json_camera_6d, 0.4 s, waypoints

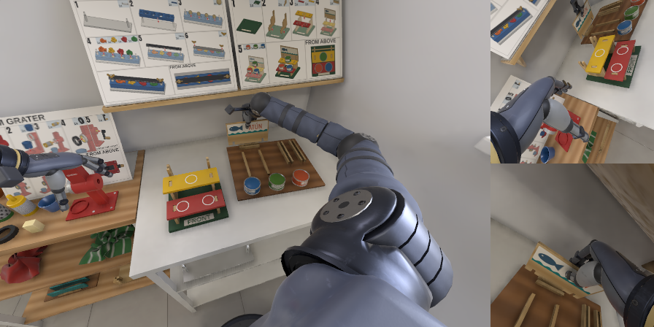R 7 -170 816, -5 54 84, -20 -83 53, 2, tips 15 39 124, 21 56 126, 4 56 125, -12 57 122, -28 67 109. L -407 64 479, 0 72 69, -39 64 -66, 96, tips 15 12 123, 21 -106 124, 4 -106 125, -13 -107 122, -28 -104 102. Base. Head -45 44. Camera 592, 0 -72 -70
{"right": {"position": [0.007, -0.170, 0.816], "rotation": [-0.978, 0.145, -0.148, -0.202, -0.827, 0.525], "gripper": 0.002, "thumb": [0.015, 0.039, 0.124], "index": [0.021, 0.056, 0.126], "middle": [0.004, 0.056, 0.125], "ring": [-0.012, 0.057, 0.122], "little": [-0.028, 0.067, 0.109]}, "left": {"position": [-0.407, 0.064, 0.479], "rotation": [0.921, 0.271, -0.280, -0.390, 0.639, -0.663], "gripper": 0.096, "thumb": [0.015, 0.012, 0.123], "index": [0.021, -0.106, 0.124], "middle": [0.004, -0.106, 0.125], "ring": [-0.013, -0.107, 0.122], "little": [-0.028, -0.104, 0.102]}, "base": [0.000, 0.000, 0.000], "head": [-0.787, 0.769]}

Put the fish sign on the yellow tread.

{"right": {"position": [-0.084, -0.141, 0.711], "rotation": [-0.970, 0.168, -0.174, -0.236, -0.818, 0.524], "gripper": 0.000, "thumb": [0.014, 0.050, 0.121], "index": [0.020, 0.052, 0.125], "middle": [0.005, 0.051, 0.122], "ring": [-0.012, 0.057, 0.121], "little": [-0.028, 0.067, 0.109]}, "left": {"position": [-0.407, 0.065, 0.479], "rotation": [0.921, 0.271, -0.280, -0.390, 0.640, -0.663], "gripper": 0.096, "thumb": [0.015, 0.012, 0.123], "index": [0.021, -0.106, 0.124], "middle": [0.004, -0.106, 0.125], "ring": [-0.013, -0.107, 0.122], "little": [-0.028, -0.104, 0.102]}, "base": [0.000, 0.000, 0.000], "head": [-0.787, 0.769]}
